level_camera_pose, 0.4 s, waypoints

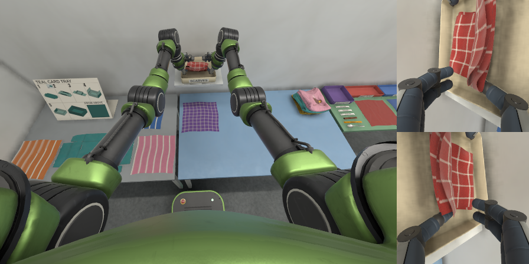R 59 557 771, -34 68 65, -2 -70 72, 30, tips 0 -24 146, 12 23 147, -12 23 147. L -73 556 765, 25 69 68, 2 70 -72, 30, tips 0 24 146, 12 -23 146, -12 -23 147. Base. Camera 1672, 0 88 47, 100 0 0
R515639443466568565498430572030t500500500i500500500m500500500 L482639441525569568502570428030t500500500i500500500m500500500 B500500500

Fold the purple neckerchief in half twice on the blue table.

R517639443478571567498431573030t500499500 L480638441509572568502569427030
